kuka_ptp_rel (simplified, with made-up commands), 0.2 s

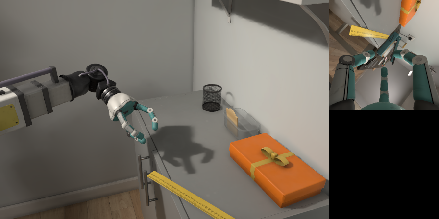R joints 62 45 51 -60 -87 89, 120 -585 949, -74 -45 -50, -43 -25 86, 50, tips 0 -33 146, 29 17 146, -29 17 146. Torso joints 592. Camera -597 -445 1430, 84 -24 -48, -29 -96 -3

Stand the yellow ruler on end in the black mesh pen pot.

PTP_REL {A1 0.00, A2 0.0, A3 0.0, A4 0.08, A5 -0.01, A6 0.01}
SET_torso({t1 -14.5})
